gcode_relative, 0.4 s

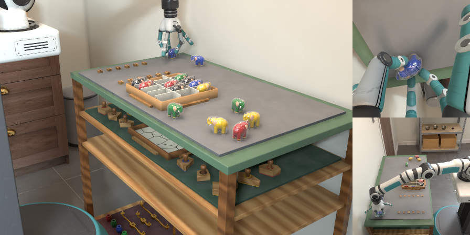R 789 205 47, 4 1 -100, -35 94 0, 30, tips 0 -24 147, 109 -35 132, 13 19 146, -14 19 147, -109 -35 133. Base. Camera -307 -1413 522, 53 76 -38, 82 -57 0

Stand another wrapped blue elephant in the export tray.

G91 G1 X-0.4 Y0.4 Z3.6 A0.0 B0.0 C0.0 S15.4
M100 (index) -2.8 0.3 2.7
M100 (middle) -0.2 -0.3 0.9
M100 (ring) 0.1 -0.2 1.0
M100 (little) 0.8 0.4 1.6
